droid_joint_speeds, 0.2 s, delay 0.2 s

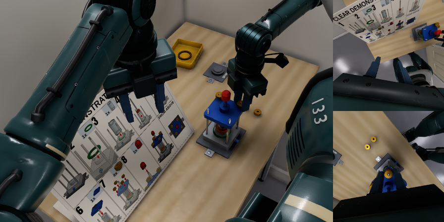R joints 84 50 -98 130 78 -83 -162, 331 -163 148, 1 0 -100, -89 46 -1, 28. L joints 111 43 -81 114 114 -104 45, 365 153 388, 1 -1 -100, -50 -87 0, 44. Torso joints 497. Base. Camera 88 381 794, 46 -47 -76, -76 -64 -6

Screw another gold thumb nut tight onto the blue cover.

[0.00, 0.01, 0.00, 0.00, 0.00, 0.00, 0.03, 1.00, 0.00, 0.00, 0.00, 0.00, 0.00, 0.00, 0.00, 0.60, 0.000, 0.000, 0.000, 0.00]
